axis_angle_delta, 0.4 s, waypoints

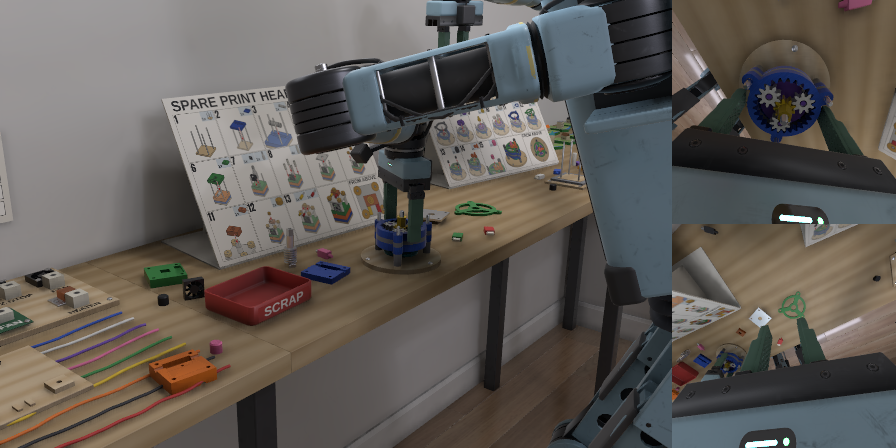R 400 -370 298, 0 0 -100, -57 -82 0, 33. L 371 5 61, 0 1 -100, 67 -74 -1, 91. Base. Camera -4 1097 429, 39 -87 -30, -91 -41 0

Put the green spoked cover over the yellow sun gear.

right position: 0.0 0.0 0.0
left position: 0.0 0.0 5.7
base: 0.0 0.0 0.0
